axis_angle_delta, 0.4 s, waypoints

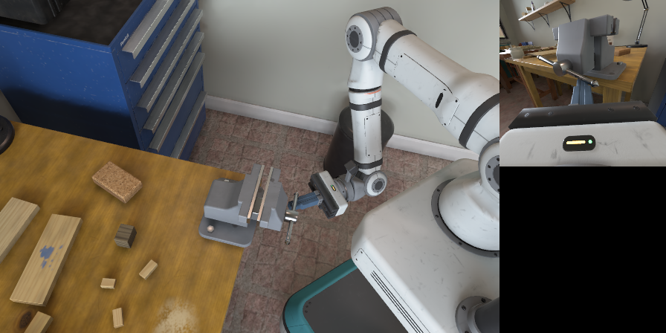R 329 190 18, 16 99 2, 99 -16 1, 0. Camera 10 557 823, 48 -34 -81, -52 -85 5

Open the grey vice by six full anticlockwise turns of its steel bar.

position: -1.4 1.3 8.4; rotation: -0.15 0.32 -0.93 0.4
